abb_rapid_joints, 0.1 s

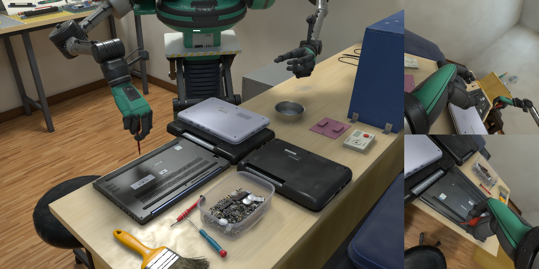R joints 49 52 -42 101 65 -73 -10, 529 -231 97, -9 -16 -98, 73 66 -18, 10, tips 16 33 124, 24 58 125, 7 57 125, -10 43 56, -22 42 51. L joints -66 59 31 137 41 22 95, 363 211 207, 37 -93 -2, -93 -36 -3, 42, tips 15 -18 124, 23 -75 126, 6 -75 125, -10 -40 66, -21 -39 60. Torso joints 228. Base. Camera 1373 -137 584, -85 8 -51, 11 99 -2
T_ROB_R: MoveAbsJ [49.5,52.0,-41.9,100.6,64.7,-73.3,-10.0], vmax, fine, tool0;
T_ROB_R: g_MoveTo 9.8;
T_ROB_R: Set_thumb [15.7,32.7,124.2];
T_ROB_R: Set_index [23.8,58.5,125.2];
T_ROB_R: Set_middle [6.5,56.6,124.9];
T_ROB_R: Set_ring [-9.8,43.5,55.8];
T_ROB_R: Set_little [-21.6,42.3,50.5];
T_ROB_L: MoveAbsJ [-66.1,58.6,31.2,137.5,41.1,22.2,94.8], vmax, fine, tool0;
T_ROB_L: g_MoveTo 41.8;
T_ROB_L: Set_thumb [14.5,-18.1,124.5];
T_ROB_L: Set_index [23.2,-74.8,125.6];
T_ROB_L: Set_middle [5.9,-74.9,125.4];
T_ROB_L: Set_ring [-10.2,-40.4,66.1];
T_ROB_L: Set_little [-21.4,-38.8,59.6];
Set_torso [228.2];
Set_base [0.0,0.0,0.0];

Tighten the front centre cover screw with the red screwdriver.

T_ROB_R: MoveAbsJ [53.0,49.4,-42.7,92.6,78.0,-77.4,-42.4], vmax, fine, tool0;
T_ROB_R: g_MoveTo 0.6;
T_ROB_R: Set_thumb [17.7,48.8,119.2];
T_ROB_R: Set_index [21.8,49.0,122.1];
T_ROB_R: Set_middle [6.5,53.4,123.4];
T_ROB_R: Set_ring [-9.9,43.6,55.7];
T_ROB_R: Set_little [-21.2,42.4,50.5];
T_ROB_L: MoveAbsJ [-66.1,58.6,31.2,137.4,41.1,22.2,94.8], vmax, fine, tool0;
T_ROB_L: g_MoveTo 42.0;
T_ROB_L: Set_thumb [14.6,-18.2,124.5];
T_ROB_L: Set_index [23.2,-74.9,125.5];
T_ROB_L: Set_middle [5.9,-75.0,125.4];
T_ROB_L: Set_ring [-10.2,-40.5,65.6];
T_ROB_L: Set_little [-21.1,-38.8,59.6];
